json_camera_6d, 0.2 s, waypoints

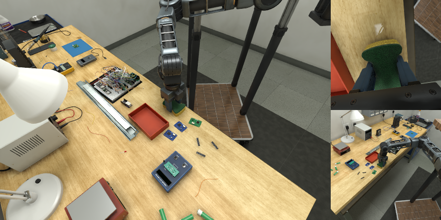R 38 -20 778, 7 63 78, 73 -56 39, 45. Camera 603, -7 -64 -77
{"arm": {"position": [0.038, -0.020, 0.778], "rotation": [-0.675, -0.542, 0.500, 0.734, -0.559, 0.386], "gripper": 0.045}}

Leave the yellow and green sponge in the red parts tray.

{"arm": {"position": [0.037, -0.031, 0.763], "rotation": [-0.675, -0.539, 0.504, 0.734, -0.558, 0.387], "gripper": 0.044}}
